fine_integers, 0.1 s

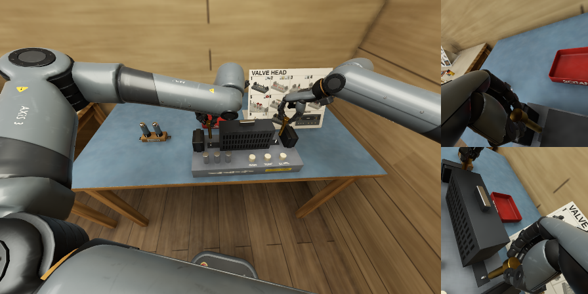R 630 -155 999, 1 -1 -100, 61 79 0, 16, tips 16 32 123, 25 64 124, 6 65 124, -14 42 56. L 565 144 989, 1 0 -100, -47 -88 0, 16, tips 17 -31 123, 25 -65 124, 6 -61 123, -14 -43 56. Camera 128 14 1357, 65 12 -75, 19 -98 0
63028,-15518,99893,10124,29626,-49,1597,1644,3164,12267,2502,6357,12430,560,6465,12428,-1353,4244,5616,56458,14372,98884,-30484,7596,-84,1583,1673,-3055,12321,2514,-6485,12420,560,-6093,12312,-1354,-4254,5608

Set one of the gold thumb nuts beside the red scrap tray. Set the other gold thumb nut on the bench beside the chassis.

62494,-17972,104272,11915,28957,-60,64,1847,4964,11662,2403,5462,12120,560,5462,12016,-1337,4210,5681,57488,14962,100667,-29883,9706,-81,120,1974,-4855,11821,2414,-5382,12121,560,-5493,12112,-1343,-4258,5599
